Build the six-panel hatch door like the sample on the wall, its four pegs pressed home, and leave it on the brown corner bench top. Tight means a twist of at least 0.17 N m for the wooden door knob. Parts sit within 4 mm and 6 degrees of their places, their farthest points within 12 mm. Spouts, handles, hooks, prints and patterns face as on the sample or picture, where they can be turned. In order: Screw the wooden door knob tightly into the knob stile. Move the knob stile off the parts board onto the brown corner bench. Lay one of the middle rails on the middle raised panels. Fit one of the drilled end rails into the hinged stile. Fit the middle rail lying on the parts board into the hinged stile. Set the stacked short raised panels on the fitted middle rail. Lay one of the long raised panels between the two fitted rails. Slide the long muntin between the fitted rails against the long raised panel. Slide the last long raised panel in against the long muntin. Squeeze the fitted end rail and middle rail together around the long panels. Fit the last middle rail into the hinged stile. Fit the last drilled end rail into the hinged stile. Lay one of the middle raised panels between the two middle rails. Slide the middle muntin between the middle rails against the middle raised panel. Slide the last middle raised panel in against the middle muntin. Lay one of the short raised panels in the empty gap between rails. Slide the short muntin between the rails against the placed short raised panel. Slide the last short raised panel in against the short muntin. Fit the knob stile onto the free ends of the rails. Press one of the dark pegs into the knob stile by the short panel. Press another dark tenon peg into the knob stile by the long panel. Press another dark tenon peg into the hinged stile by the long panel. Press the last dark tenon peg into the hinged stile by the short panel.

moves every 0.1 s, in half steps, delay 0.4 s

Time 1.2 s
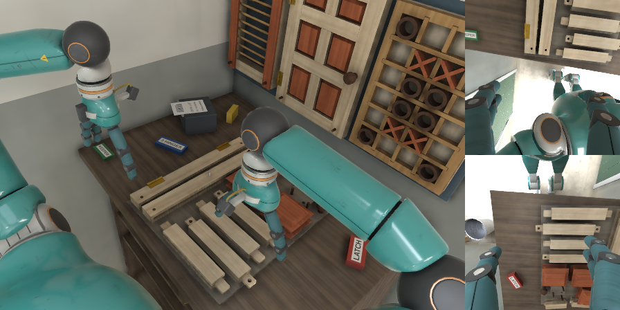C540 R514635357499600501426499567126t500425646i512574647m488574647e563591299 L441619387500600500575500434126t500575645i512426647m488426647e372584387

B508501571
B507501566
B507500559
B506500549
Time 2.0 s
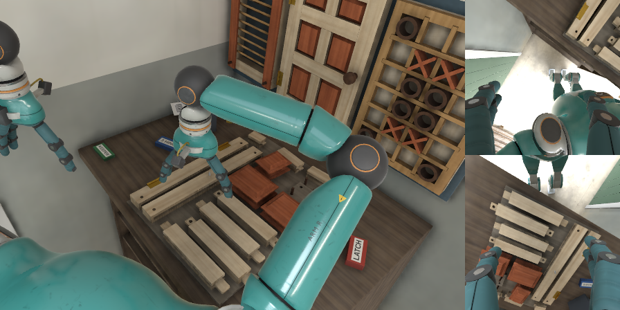C540 R485635386499600500405499530126t500425646i512574647m488574647e554591354 L407619383501600500596499470126t500575645i512426647m488426647e343584354

hold
hold
hold
hold
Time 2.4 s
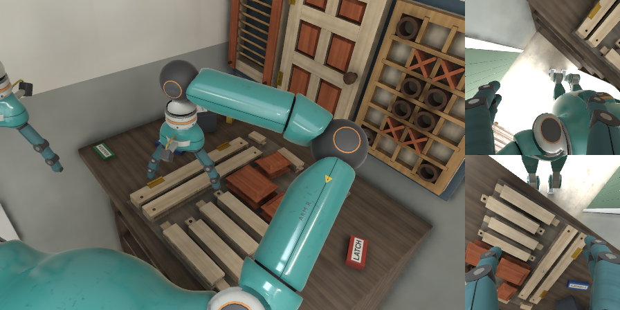C540 R479635390499600500403499523126t500425646i512574647m488574647e549591365 L401619381501600500597499477126t500575645i512426647m488426647e339584346

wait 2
L500500503500498497500
L496500508500494493500
L491500514500490490500
L489500518499488486500e479526508
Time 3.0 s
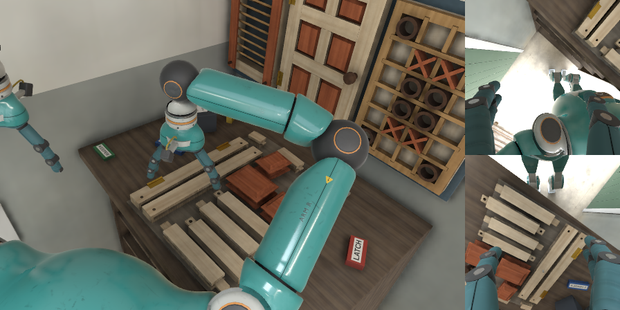C540 R479635389499600500403499524126t500425646i512574647m488574647e549591365 L402619381500600500597500477126t500575645i512426647m488426647e339584346

L488502524498484481500e474532512
L488504531496482478500e470542520
L489508536494480475500e470548527
L494512539491480474500e472554536
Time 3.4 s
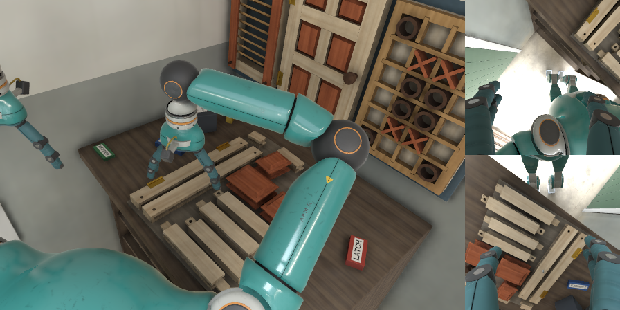C540 R479635389499600500403499524126t500425646i512574647m488574647e549591365 L401619382505600500598495481126t500575645i512426647m488426647e337587347

L501516544488480474500e476558548
L509520548485480474500e482562556
L520524550483482478500e492562563
L532528549480484480500e504560572
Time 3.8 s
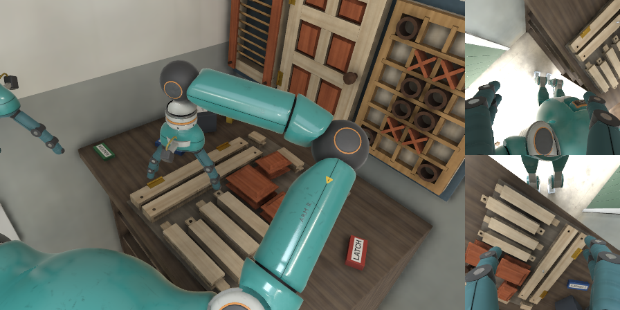C540 R479635389499600500403499524126t500425646i512574647m488574647e549591365 L399620389522598498597478495126t500575645i512426647m488426647e330596351

L546528548478486484500e514556579
L562528543479490488500e528546584
L576530538478492494500e541534584
L584530532479494498500e550522580
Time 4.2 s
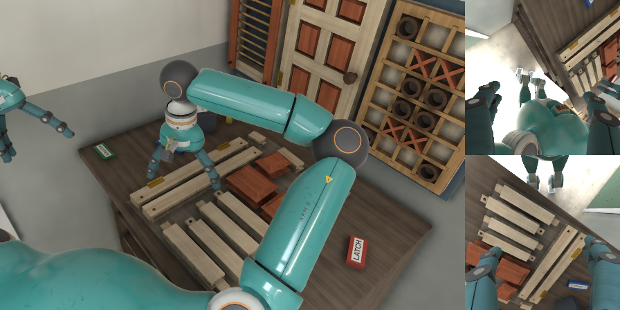C540 R479635390499600500403499524126t500425646i512574647m488574647e549591365 L401624399541591493591460513126t500575645i512426647m488426647e327609364

L590526523482496503500e562512579
L592526513484498509500e571502574
L594526505487498512500e572490563
L592526499492498516500e576482555
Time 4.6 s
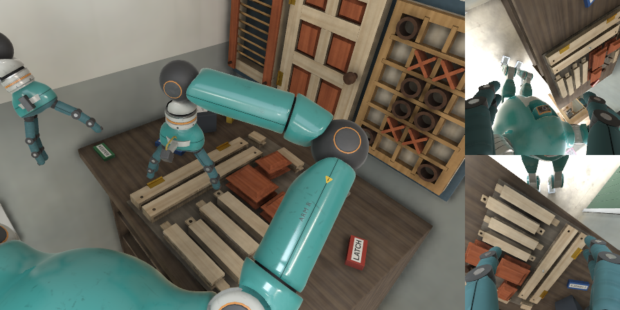C540 R479635390499600500403499524126t500425646i512574647m488574647e549591365 L414630409550584481585455528126t500575645i512426647m488426647e333620382

L585522494496496518500e578476547
L576522491499496518500e574468535
L564522489502498519500e568470527
L556520488503498518500e562468519
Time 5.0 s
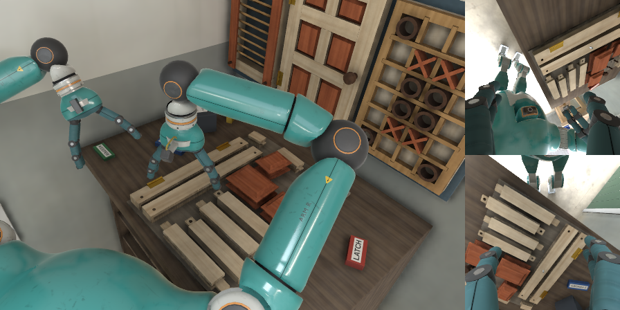C540 R479635390499600500403499524126t500425646i512574647m488574647e549591365 L434636412546584471587465535126t500575645i512426647m488426647e348620399

L546516491505496516500e551470512
L536514491505496514500e543476508
L525510494504498509500e534482505
L515506496503498508500e521486502
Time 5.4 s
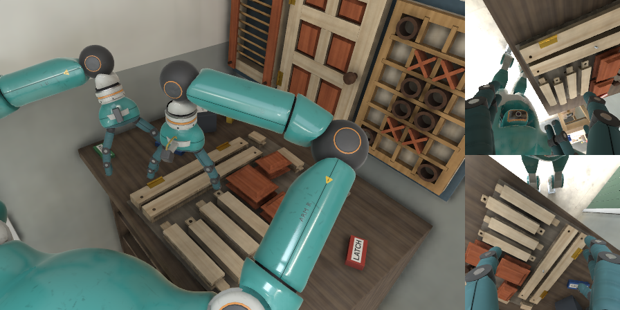C540 R479635389499600500403499524126t500425646i512574647m488574647e549591365 L451642411533589470590479537126t500575645i512426647m488426647e365614407

L509504498
hold
hold
hold
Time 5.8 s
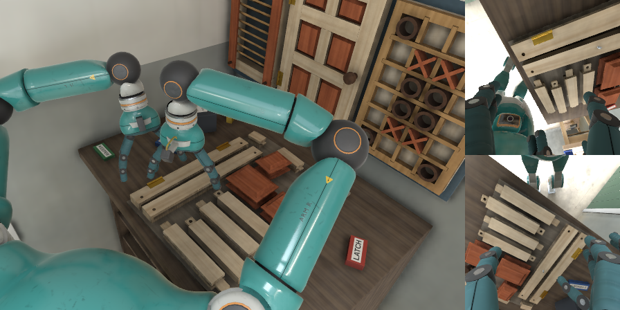C540 R479635389499600500403499524126t500425646i512574647m488574647e549591365 L459645409524593473591488539126t500575645i512426647m488426647e375609410

R521506504500492500500t500506500i500494500m500494500 L504518492t500494500i500506500m500506500
R544514509500482500500t500512500i500488500m500488500 L508538484t500488500i500512500m500512500
R568522514500474500500 L514556479502498499500t500488500i500512500m500512500
R587528520500466500500t500510499i500490499m500490499 L518564474t500490500i500511500m500511500
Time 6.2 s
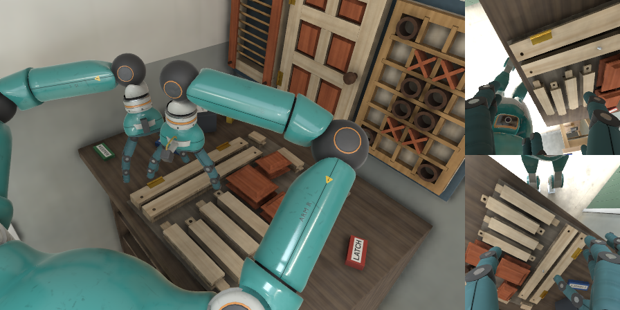C540 R479635390499600500403499524126t500425646i512574647m488574647e549591365 L460645409522594474591489539126t500575645i512426647m488426647e376608410

R601532522499460498500t500507500i500489500m500489500e568542464 L513554478t500493500i500511500m500511500
R608534521499456498500t500506500i500489500m500489500e565538456 L509536486t500494500i500511500m500511500
R610534523500456500500t500505500i500488500m500488500e562542453 L505518494t500495500i500511500m500511500
R611536524500456500500t500506500i500489500m500489500e555542454 Lt500494500i500511500m500511500
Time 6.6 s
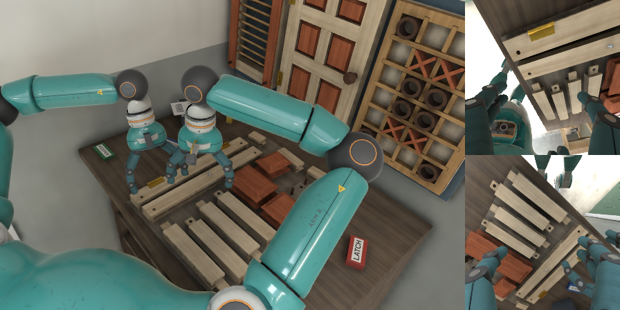C540 R491639392499600500400499508109t500436646i512562647m488562647e556595363 L462655405523594475591488540109t500564646i512438647m488438647e376611411

R611536524499456498500t500507500i500489500m500489500e547534452 Lt500493500i500511500m500511500
R610534523500454500500t500508500i500488500m500488500 Lt500492500i500511500m500511500
R610536523500454500500t500509500i500488500m500488500 L500500500t500491500i500512500m500512500
R608534524502456499500t500509500i500488500m500488500 Lt500491500i500512500m500512500
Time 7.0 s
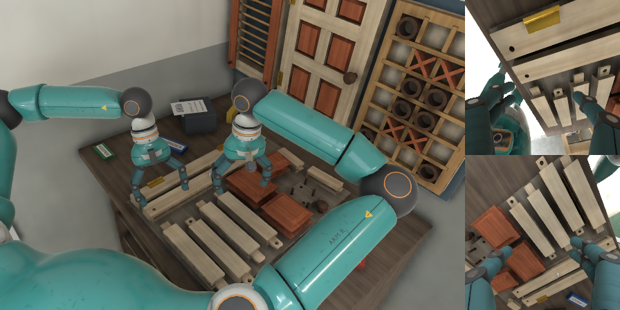C540 R515647397499600500403499476089t500444646i512550647m488550647e571605354 L464662402523594475591488540089t500556646i512450647m488450647e377614412

R608534524502456499500t500509500i500489500m500489500 Lt500491500i500512500m500512500
R608534524500456500500t500509500i500495500m500495500 Lt500492500i500512500m500512500
R598532521500458500500t500511500i500495500m500495500e511512482 Lt500489500i500513500m500513500
R586528518502464499500t500512500e508508487 Lt500488500i500512500m500512500
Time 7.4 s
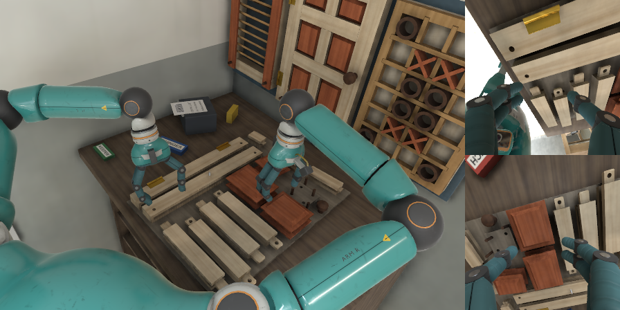C540 R539655403499600499417499445066t500453646i512536647m488536647e580612343 L464662402523594475591488540067t500547646i512463647m488463647e377614412

R562520513500474497500t500503499i500496499m500496499e504506492 Lt500488500i500506500m500506500
R539514508500482497500t500513497i500488497m500488497 Lt500487499i500504499m500504499
R519504506t500503499i500498499m500498499 Lt500492499
Rt500512498i500494499m500494499 Lt500491497i500508497m500508497
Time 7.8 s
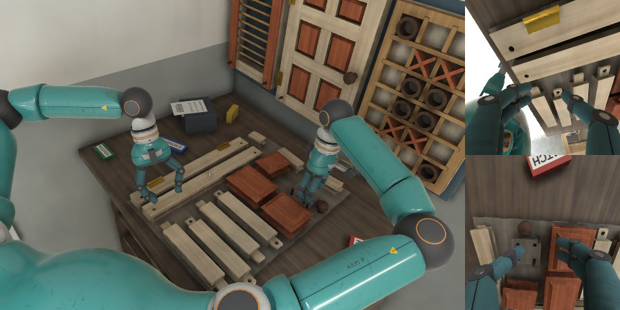C540 R562662407499600499438499422047t500464646i512529647m488529647e584617338 L464661402523594475591488540042t500536646i512477647m488477647e377614412

R500500500500500500500t500498501i500506501m500506501 Lt500497500i500501500m500501500
Rt500498501i500505501m500505501 Lt500496501
Lt500498501
Lt500492498i500505499m500505499
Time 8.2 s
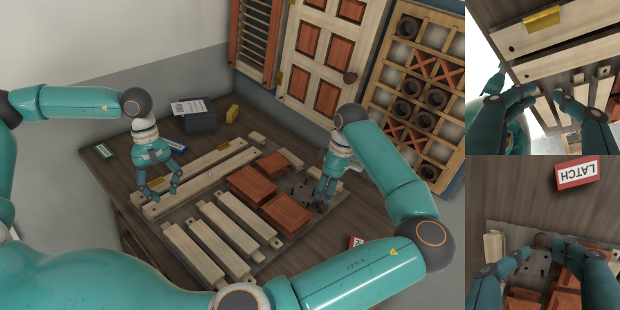C540 R570664409500600500447500415031t500473644i512521645m488521645e585618337 L464662402523594475591488540024t500523645i512482646m488482646e377614412

Lt500499500i500499500m500499500
hold
R500500500500498500500 Li500497501m500497501
R500504500500494500500
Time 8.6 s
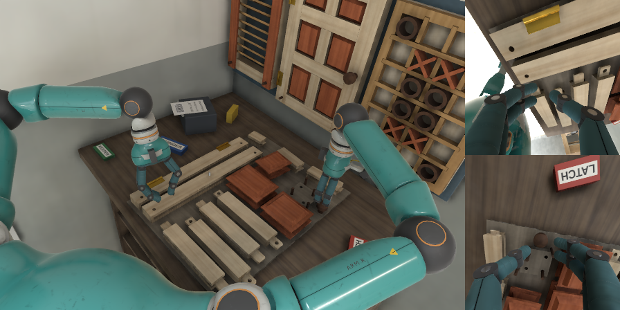C540 R570664409500600500447500415036t500472645i512526646m488526646e585618337 L464662402523594475591488540018t500519645i512484646m488484646e377614412

R500510503500486500500
R500516503500478500500
R502518503500472500500
R502520503500472500500
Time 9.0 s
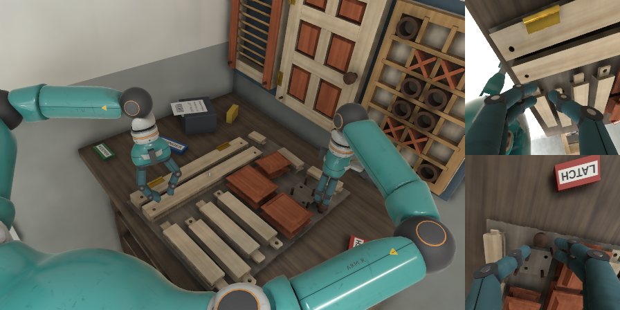C540 R570664409500600500448500415037t500472645i512526646m488526646e585618337 L464662402523594475591488540017t500518645i512484646m488484646e377614412

R501520504501474502500
R500518503501478502500
R500518500500486500500
R500524500
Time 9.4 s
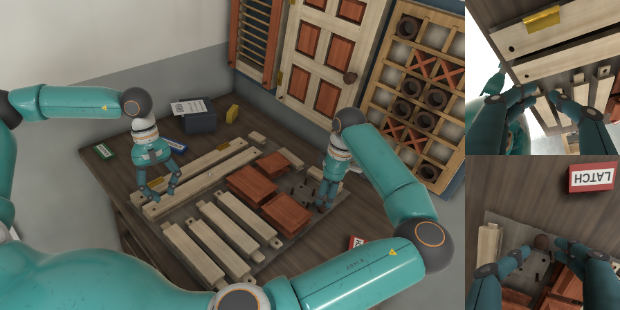C540 R570668410500600500463500407037t500472645i512526646m488526646e585619337 L464662402523594475591488540018t500518645i512483647m488483647e377614412

R501526502
R500516500
hold
R500500500
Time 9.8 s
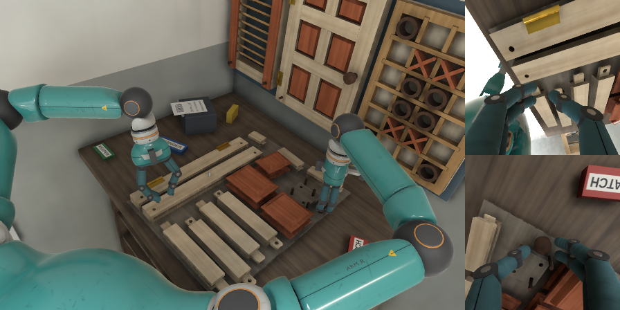C540 R570672410500600500477500403037t500472645i512526646m488526646e586621337 L464662402523594475591488540018t500518645i512483647m488483647e377614412

hold
Rt500503500i500497500m500497500
Rt500504500i500496500m500496500
Rt500504500
Rt500504500i500496500m500496500
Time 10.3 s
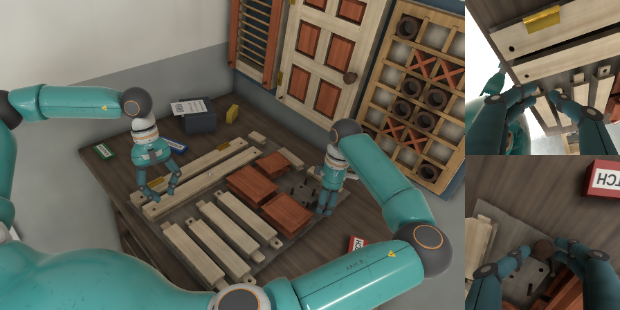C540 R570675410500600500476500403037t500472645i512526646m488526646e586622337 L464662402523594475591488540018t500518645i512483647m488483647e377614412

Rt500504500i500496500m500496500
Rt500504500i500496500m500496500
Rt500504500i500496500m500496500
Rt500501500i500500501m500501500
Rt500512495i500491497m500491497
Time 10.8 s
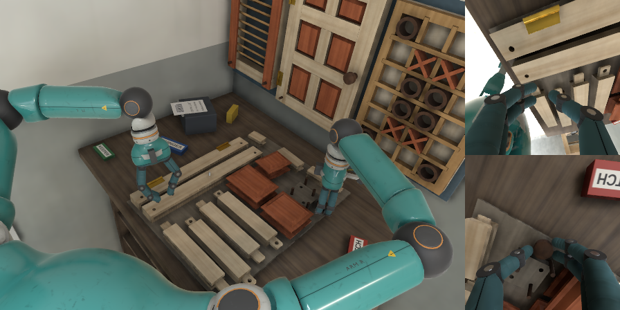C540 R570675410500600500476500403028t500477645i512522646m488522646e586622337 L464662402523594475591488540018t500518645i512483647m488483647e377614412

Rt500524489i500482493m500482493
Rt500532483i500475488m500475489 L500504500500498500500
Rt500530484i500476489 L500518500
R500496500i500475489m500474489 L497534500500498500500
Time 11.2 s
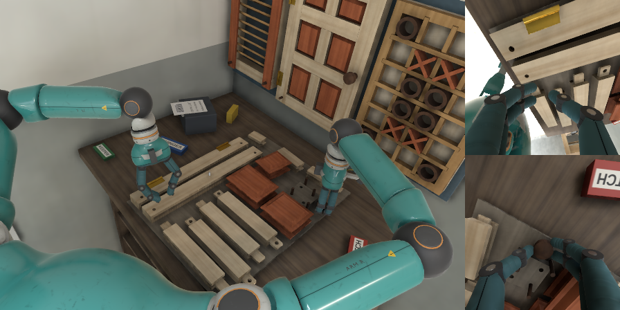C540 R570675410500600500476500403025t500478646i512521647m488521647e586622337 L464662402523594475591488540018t500518645i512483647m488483647e377614412

R500480500 L497534500500496500500
R496460501t500529485 L500526500
R479440506 L500518500
R460428513500496500500e484474525 L500514500
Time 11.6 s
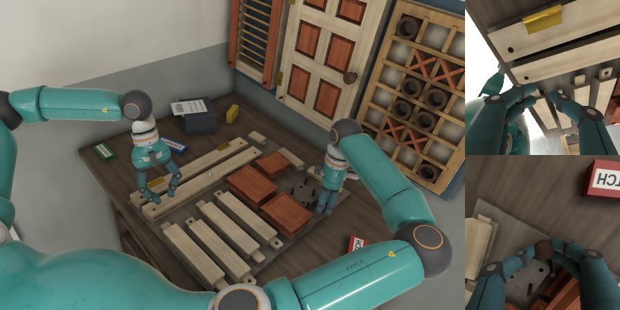C540 R570675410500600500476500403020t500482644i512519646m488520646e586622337 L464664402523594475590488541018t500518645i512483647m488483647e377615412

R432440523500482500500 L500510500
R410460530500468500500 L500510500
R398482534499464498500
R394494535499466498500
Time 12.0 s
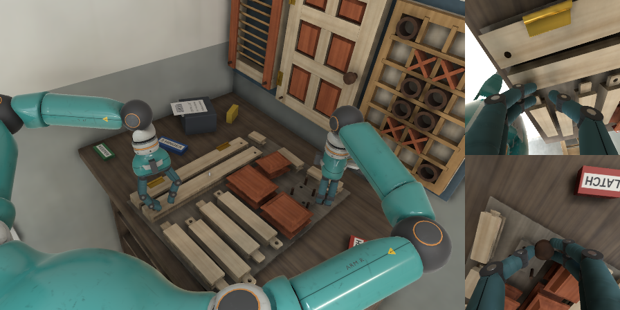C540 R567665411500600500477500403020t500482644i512519646m488519646e585620338 L464670402524594476590489543018t500518645i512483647m488483647e376617413

R392500536500468500500e454494565 L501508502i500498502
R392502536501470502500e450492563 Le499498498
R392500536501470502500e444494562
R394500535498470501500 Li500497502
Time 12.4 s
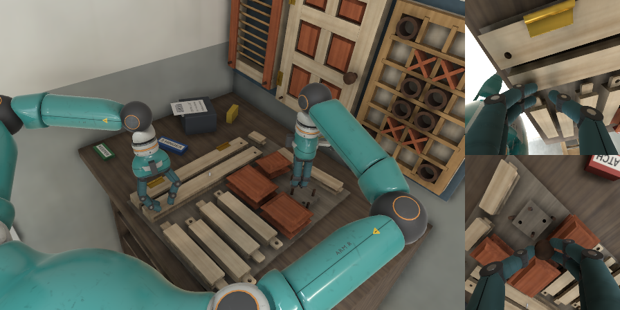C540 R547657418501600500499500400020t500482644i512519646m488519646e578617350 L464670402524594476590489543017t500518645i512484645m488483647e376618413

R394502535498470501500
R394500535501470502500 Li500497502
R400500533503472500500
R412500529500474500500e427492540 Li500496502
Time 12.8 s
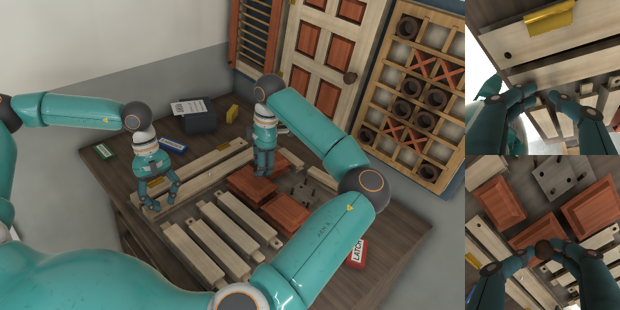C540 R523657425500600500523500403020t500482644i512519646m488519646e567616364 L464670402523594476590489543017t500518646i512484646m488483647e376617413

R432500523500480500500
R455500516501488502500 Li500496503
R479502508501494502500
Li500495503
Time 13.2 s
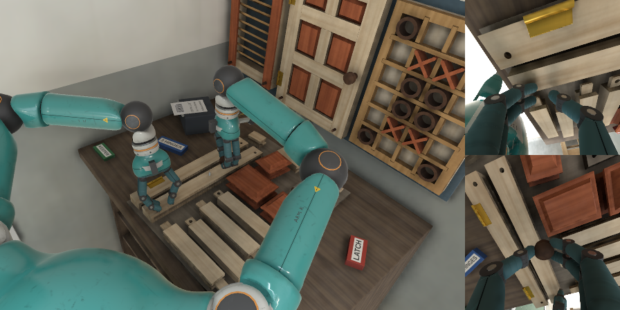C540 R500657432500600500544500410020t500482644i512519646m488519646e551616377 L464670402523594476590489543017t500518646i512484646m488483647e376617413

hold
hold
R500502500
hold
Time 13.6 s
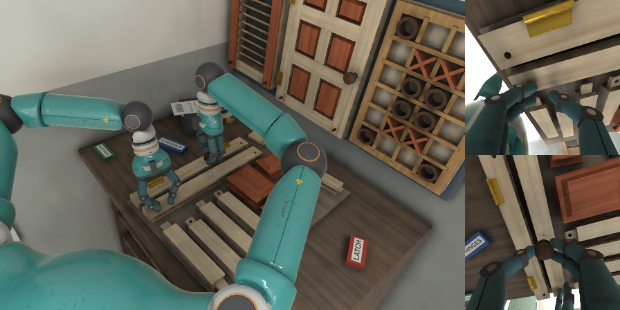C540 R491657435500600500551500414020t500482644i512519646m488519646e541615382 L464670402524594476590489543017t500518646i512484646m488483647e376617413

R501504502 Li500494503
R502518503
R504532502
R503534500
R500526500
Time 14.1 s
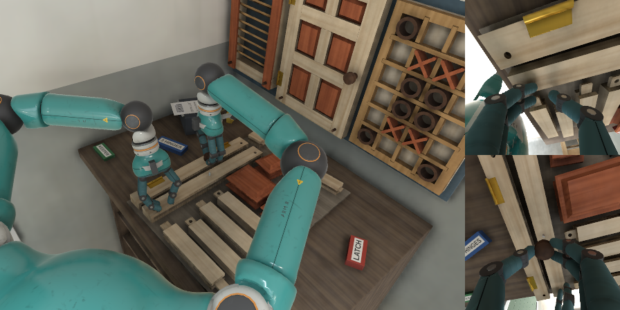C540 R491658435500600500551500414020t500482644i512519646m488519646e541616382 L464670402524594476590489543017t500518646i512484646m488483647e376617413

R500514500 Li500494503
Li500493503
R501502502
hold
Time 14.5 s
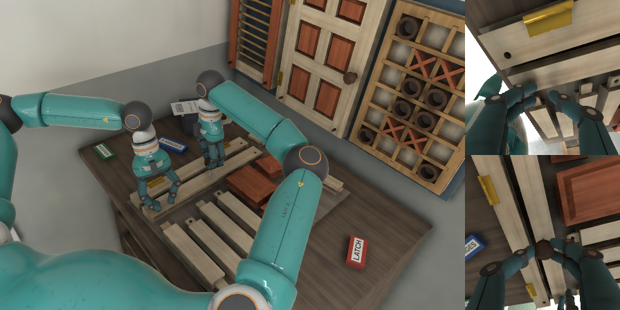C540 R492663435500600500551500414020t500482644i512519646m488519646e543618382 L464670402524594476590489543018t500518646i512484646m488483647e376617413

hold
hold
R498502501
R498506501
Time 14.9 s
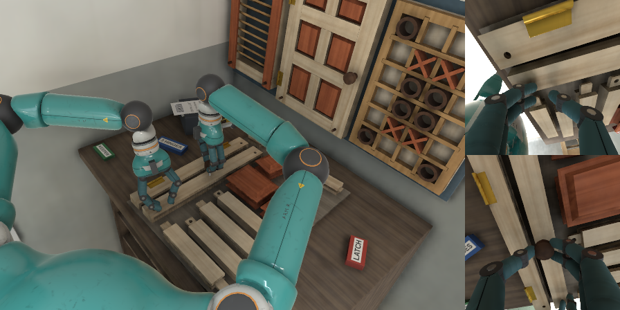C540 R492665435500600500551500414020t500482644i512519646m488519646e543619382 L464670402524594476590488543018t500518646i512484646m488483647e376617413

R501510502 Li500492503
R501510502
R501508502
R500510503
R500512503
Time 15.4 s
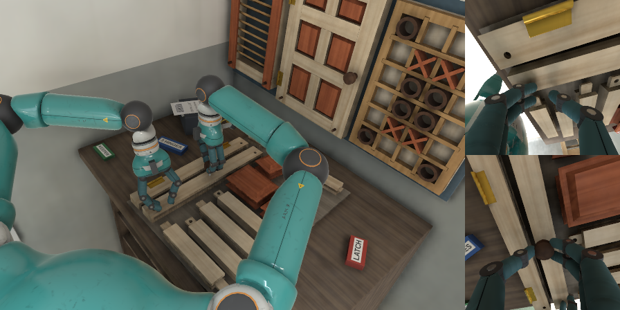C540 R492666435500600500551500414020t500482644i512519646m488519646e543620382 L464670402524594476590488543018t500518646i512484646m488483647e376617413

R500510500
R500506500
Li500492503
hold
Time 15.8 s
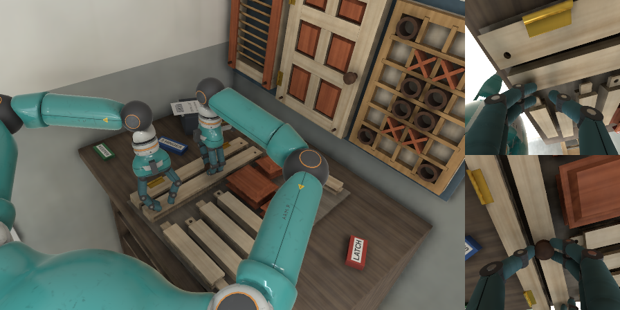C540 R492668435500600500551500414020t500482644i512519646m488519646e543621382 L464670402524594476590488543018t500518646i512483646m488483647e376617413

R501500502 L501500502500500500500
hold
hold
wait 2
Li500495501
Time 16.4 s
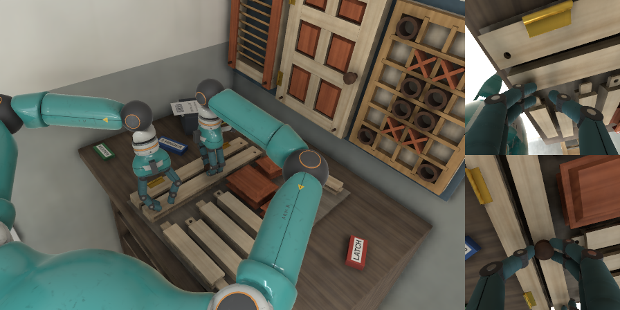C540 R492668435500600500551500414020t500481644i512519646m488519646e543621382 L464670403523594476590488543018t500518646i512482647m488483647e377617413

R501502502500518500500
R503502500502562499500
R504502499502600499500 Li500496501
R504502499503612500500e508488497 Li500496500
R504502499503614500500 Li500497500
R503502498502616499500
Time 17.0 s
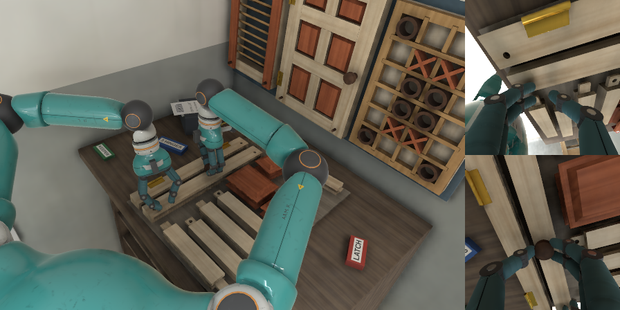C540 R492668435500600499547499411020t500481644i512519646m488519646e543621382 L464670403524594476590488543019t500518646i512481648m488483647e377617413

R502502499500616500500 Li500498501
R500502497502616499500e501490494
R500502497502616499500 Li500499501
R500502497502614499500e502488496
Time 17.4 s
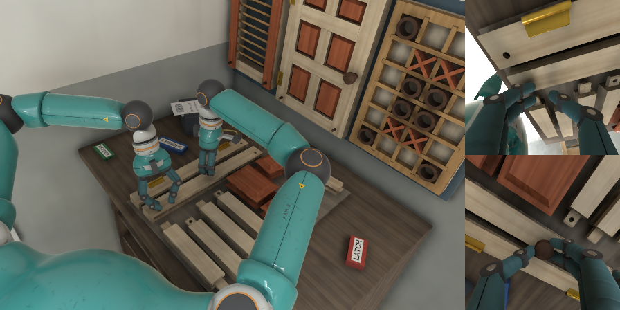C540 R492668435500600500469500405020t500481644i512519646m488519646e544620381 L464670403524594476590488543019t500518646i512481647m488483647e377617413

R499502496502614499500
R498502497502616499500e499484496 Li500499500
R498502497500616500500 Li500501500
R496502498500614500500
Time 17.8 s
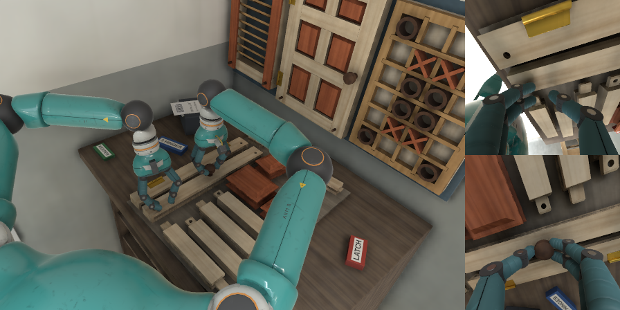C540 R493668434500600500407500464020t500481644i512518646m488519646e545618381 L464670403524594476590488543019t500518646i512481647m488483647e377617413

R496502498499614498500e496490498
R494502499499614498500 L500502500
R494502499499616498500e490484500 Li500501500
R496502501500616500500 Li500501500
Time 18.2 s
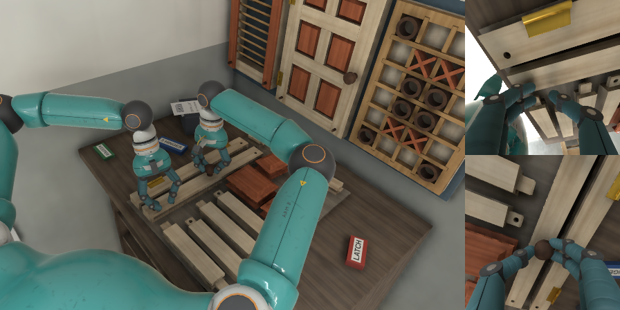C540 R492668433499600501412499548020t500481644i512518645m488519646e545615380 L464670403523594476590489543019t500518646i512481647m488483647e377617413

R496502501502614499500
R496502501500614500500e490484500 Li500501500
R495502504500616500500 Li500501500
R495502504500616500500 Li500502500
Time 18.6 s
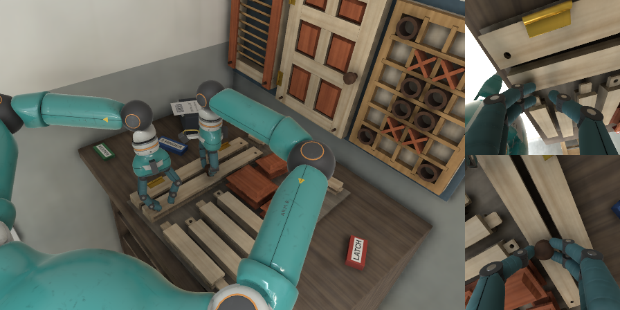C540 R492668433500600500481500598020t500481644i512518645m488519646e544613379 L464670403523594476590489543019t500518646i512482647m488483647e376617413

R498502504500614500500e492488499
R500502503500614500500t500528486m500474489
R500502503500616500500e492482496
R501502504500616500500
